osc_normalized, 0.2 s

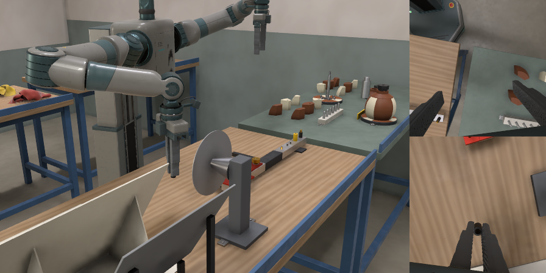R 374 -538 130, 0 0 -100, 73 -68 0, 15. L 447 375 370, 0 0 -100, 0 100 0, 128. Base. Camera 830 -1605 648, -30 89 -33, 95 31 -1

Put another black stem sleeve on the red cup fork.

[0.150, 0.302, 0.014, 0.000, 0.000, 0.000, 1.00, 0.000, 0.000, 0.000, 0.000, 0.000, 0.000, -1.00, 0.000, 0.000, 0.000]
